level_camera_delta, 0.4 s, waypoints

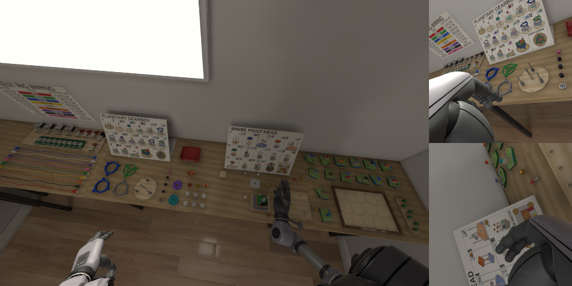R 338 754 231, -15 -49 86, 57 67 47, 60, tips 15 12 125, 24 88 126, 5 86 125, -11 40 66, -27 38 60. L -380 690 -34, 0 100 0, 47 0 -88, 96, tips 15 12 123, 26 -105 124, 5 -106 125, -16 -106 122, -40 -102 103. Base. Head -28 58. Camera 961, 0 85 53, 100 0 0

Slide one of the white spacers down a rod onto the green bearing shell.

R541484526525525564469t500515500i498483500m500482500r500500500l500500499 L500500500
